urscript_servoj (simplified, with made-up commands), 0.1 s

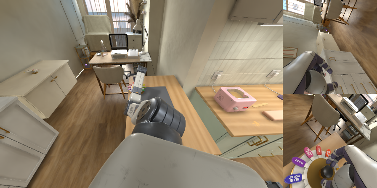R joints 34 30 74 75 -8 -79 -31, 343 -790 89, -1 0 -100, 61 -79 -1, 38, tips 15 20 124, 24 73 126, 7 73 125, -10 40 65, -21 39 57. L joints 93 93 -80 125 99 -49 -48, 480 339 324, 55 15 -82, -35 93 -7, 12, tips 15 -28 125, 16 -66 126, 7 -43 74, -10 -40 66, -22 -39 59. Torso joints 782. Base. Head -73 42. Camera 75 -80 641, 22 -71 -67, -96 -29 0
right: servoj([0.5851, 0.5281, 1.2896, 1.3077, -0.1324, -1.3741, -0.5375])
right: rq_move(155)
right: set_thumb([0.015, 0.020, 0.124])
right: set_index([0.024, 0.073, 0.126])
right: set_middle([0.007, 0.073, 0.125])
right: set_ring([-0.010, 0.040, 0.065])
right: set_little([-0.021, 0.039, 0.057])
left: servoj([1.6229, 1.6204, -1.4026, 2.1791, 1.7271, -0.8476, -0.8413])
left: rq_move(224)
left: set_thumb([0.015, -0.028, 0.125])
left: set_index([0.016, -0.066, 0.126])
left: set_middle([0.007, -0.043, 0.074])
left: set_ring([-0.010, -0.040, 0.066])
left: set_little([-0.022, -0.039, 0.059])
set_torso([0.782])
set_base([0.000, 0.000, 0.0000])
set_head([-1.2715, 0.7330])

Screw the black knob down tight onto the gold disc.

right: servoj([0.5170, 0.6967, 1.2963, 1.0924, 0.2167, -1.5343, -1.0152])
right: set_thumb([0.015, 0.021, 0.124])
right: set_index([0.024, 0.074, 0.126])
right: set_middle([0.006, 0.073, 0.126])
right: set_ring([-0.010, 0.040, 0.066])
right: set_little([-0.021, 0.039, 0.059])
left: servoj([1.6227, 1.6197, -1.4026, 2.1789, 1.7256, -0.8481, -0.8400])
left: set_thumb([0.015, -0.027, 0.125])
left: set_index([0.015, -0.066, 0.126])
left: set_ring([-0.010, -0.040, 0.065])
left: set_little([-0.021, -0.039, 0.059])
set_base([0.000, 0.000, 0.0001])
set_head([-1.2687, 0.7328])
